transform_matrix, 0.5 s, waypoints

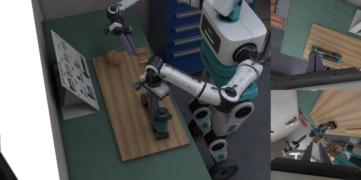R 510 -99 252, -15 94 -31, -70 -32 -63, 26. L 514 265 252, 0 0 -100, 45 -89 0, 3. Base. Camera 817 1167 1487, -16 -63 -76, -96 27 -3
right matrix: 0.696 -0.703 -0.147 0.510 -0.126 -0.321 0.939 -0.099 -0.707 -0.635 -0.312 0.252; gripper: 0.026
left matrix: 0.894 0.449 -0.002 0.514 0.449 -0.894 0.004 0.265 0.000 -0.004 -1.000 0.252; gripper: 0.003
base: 0.000 0.000 0.000

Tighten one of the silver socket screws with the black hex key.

left matrix: -0.006 1.000 -0.004 0.513 1.000 0.006 0.000 0.265 0.000 -0.004 -1.000 0.254; gripper: 0.004
